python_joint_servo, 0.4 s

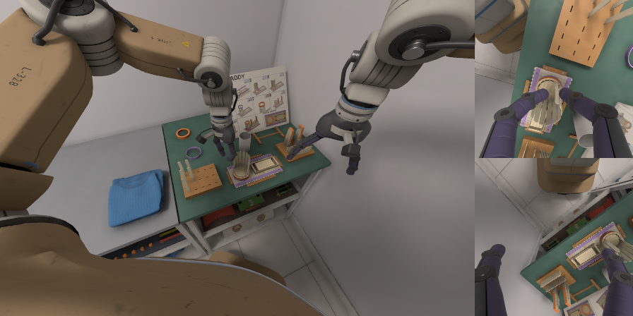R joints 125 3 -111 86 -74 35 82, 399 -94 267, 0 0 -100, 0 100 0, 126, tips 0 -74 146, 0 74 147. L joints 113 16 -119 91 -66 21 45, 428 182 161, 0 -2 -100, 48 88 -2, 13, tips 0 15 146, 0 -15 147. Torso joints 522. Base. Head 19 50. Camera 94 25 587, 61 21 -77, 32 -95 0
right.servo_j([2.181, 0.049, -1.935, 1.495, -1.290, 0.614, 1.423])
right.gripper.move(0.126)
right.move_thumb(0.000, -0.074, 0.146)
right.move_index(0.000, 0.074, 0.147)
left.servo_j([1.964, 0.288, -2.084, 1.583, -1.144, 0.359, 0.786])
left.gripper.move(0.013)
left.move_thumb(0.000, 0.015, 0.146)
left.move_index(0.000, -0.015, 0.147)
torso.move(0.522)
base.move(0.000, 0.000, 0.000)
head.move(0.326, 0.872)

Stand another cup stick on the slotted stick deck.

right.servo_j([2.182, 0.048, -1.936, 1.494, -1.291, 0.615, 1.423])
left.servo_j([2.066, 0.571, -2.185, 1.900, -1.115, 0.274, 0.539])
left.move_thumb(0.000, 0.016, 0.146)
head.move(0.328, 0.873)
